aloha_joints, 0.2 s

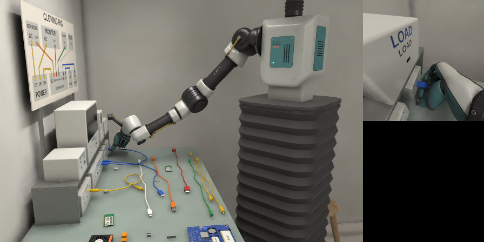R joints 14 38 38 -16 -54 143, 326 -747 26, 39 -39 -84, -68 -73 3, 15, tips 17 26 106, 17 68 108, 6 43 74, -10 41 65, -21 39 59. Torso joints 446. Base. Camera 1097 470 470, -71 -67 -21, -69 73 0
[0.244, 0.661, 0.666, -0.280, -0.948, 2.503, 0.16, 0.017, 0.026, 0.106, 0.017, 0.068, 0.108, 0.006, 0.043, 0.074, -0.010, 0.041, 0.065, -0.021, 0.039, 0.059, 0.446, 0.000, 0.000, 0.000]

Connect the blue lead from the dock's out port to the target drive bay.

[0.091, 0.702, 0.903, -0.187, -1.075, 2.511, 0.16, 0.017, 0.026, 0.106, 0.017, 0.068, 0.107, 0.006, 0.043, 0.074, -0.010, 0.041, 0.065, -0.021, 0.039, 0.059, 0.446, 0.000, 0.000, 0.000]
